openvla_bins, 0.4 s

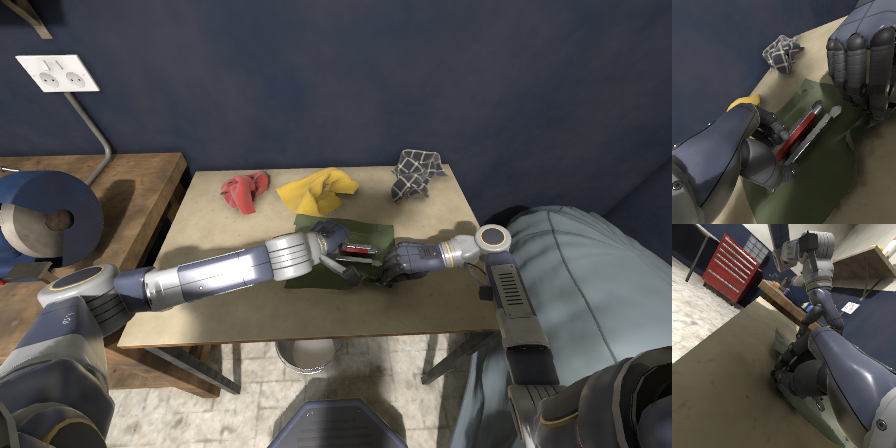R 125 136 641, -52 56 64, -85 -32 -42, 0, tips 16 47 123, 22 58 126, 4 44 124, -13 47 122, -28 49 109. L 4 73 662, 7 50 86, -47 78 -41, 35, tips 15 -22 125, 21 -72 125, 4 -72 125, -13 -73 122, -28 -75 110. Base. Head -3 50. Camera 1403, 0 -64 -77

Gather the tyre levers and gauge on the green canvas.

128 128 128 128 128 128 0 128 128 128 128 128 128 128 128 128 128 128 128 128 128 128 110 135 122 122 154 173 98 128 128 128 128 128 128 128 128 128 128 128 128 128 128 128 128 128 128 128 128
